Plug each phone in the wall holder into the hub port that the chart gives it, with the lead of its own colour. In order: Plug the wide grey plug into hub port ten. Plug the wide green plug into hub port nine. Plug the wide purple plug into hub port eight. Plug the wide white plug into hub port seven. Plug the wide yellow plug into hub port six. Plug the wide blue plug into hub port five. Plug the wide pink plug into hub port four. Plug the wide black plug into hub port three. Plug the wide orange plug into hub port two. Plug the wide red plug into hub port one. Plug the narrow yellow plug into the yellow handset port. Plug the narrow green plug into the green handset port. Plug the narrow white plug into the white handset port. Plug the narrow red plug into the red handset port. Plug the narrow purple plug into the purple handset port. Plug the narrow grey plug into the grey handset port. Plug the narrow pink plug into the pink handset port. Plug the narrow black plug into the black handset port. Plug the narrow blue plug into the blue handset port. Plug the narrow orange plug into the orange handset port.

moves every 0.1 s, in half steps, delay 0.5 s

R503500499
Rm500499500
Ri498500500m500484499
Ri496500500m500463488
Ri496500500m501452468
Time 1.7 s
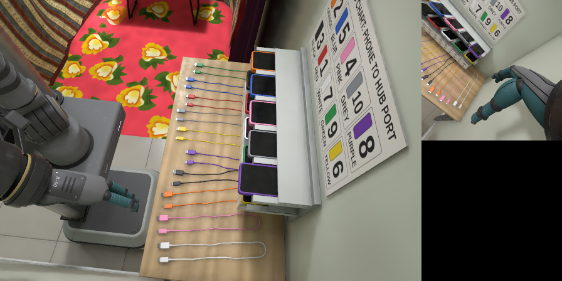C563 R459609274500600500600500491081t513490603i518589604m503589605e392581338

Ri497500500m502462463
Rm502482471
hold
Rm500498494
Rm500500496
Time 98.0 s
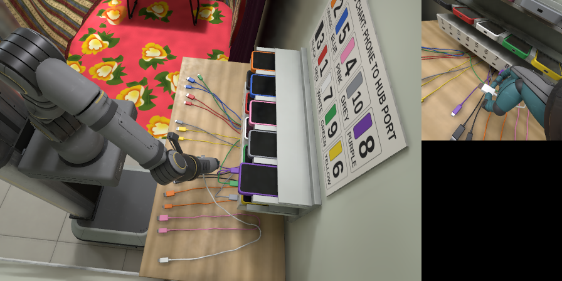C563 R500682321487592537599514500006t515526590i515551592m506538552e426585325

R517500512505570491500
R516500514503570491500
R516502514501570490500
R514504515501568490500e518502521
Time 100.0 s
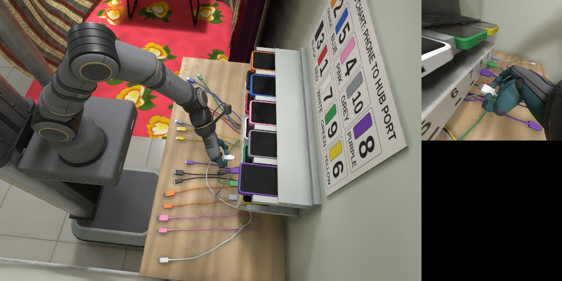C563 R519693330558581496488503401006t514526590i515551592m506538552e447595340

R514494496511510499500
R514496496511510499500
hold
hold
Rt502511495
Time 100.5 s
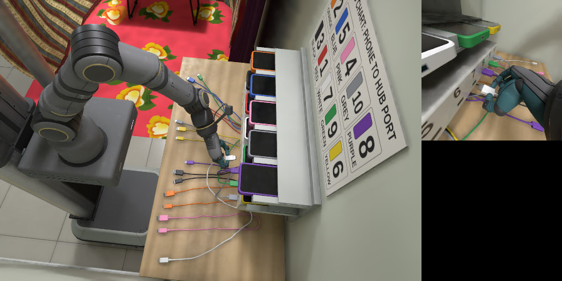C563 R520693330558581496488503401006t513526590i515552592m506538552e448595340

hold
hold
R503496499
R504496499
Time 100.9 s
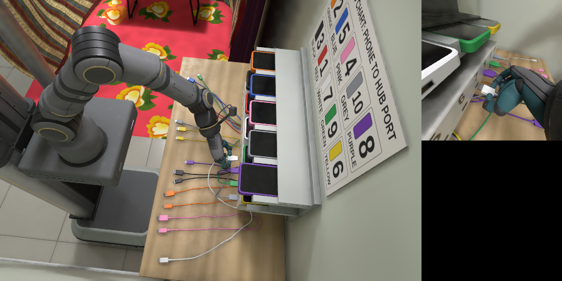C563 R522693330558581497484508402006t513526590i515552592m506538552e448595339

R507496498
R509498499
R509498499
R508494501
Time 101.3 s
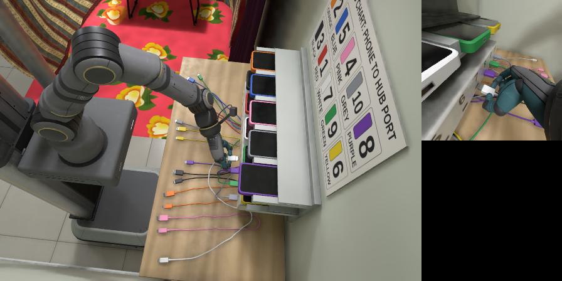C563 R522693330558581497484508402006t513526590i515552592m506538552e448595339

R507492498
hold
R505494498
R506496500
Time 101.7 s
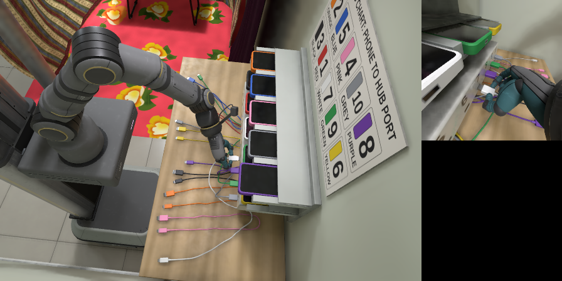C563 R523692330558581497484508402006t513526590i515551592m506538552e448596339

hold
hold
hold
hold
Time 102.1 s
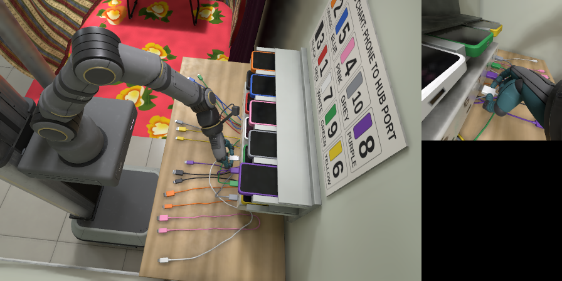C563 R523691330558581497483508402006t512526590i515552592m506538552e448596339

R504498499t504516492i503484490
R506498500t505517491i504483489
R510498501t505518491i504482489
R514498503
R517500500t505518490
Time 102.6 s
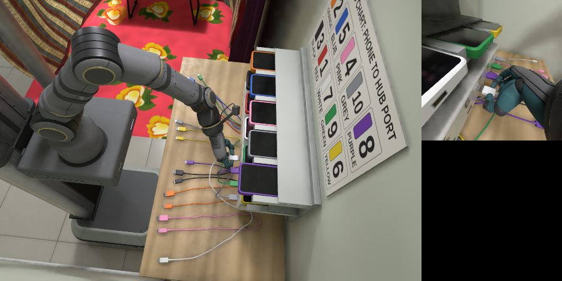C563 R524691330558581497483508402006t512526590i515552592m506538552e448596339

R520500498
R520500498
R519500500
hold
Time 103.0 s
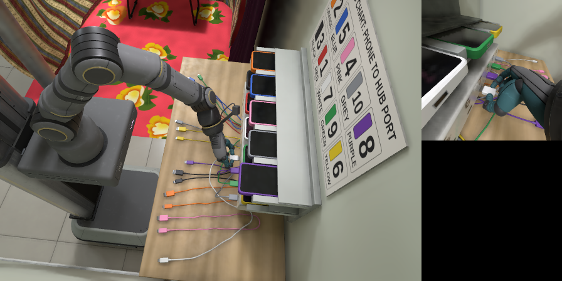C563 R524691330558581497483508402006t512527590i515552592m506538552e448596339

hold
hold
hold
R513502500t506519490i504481487
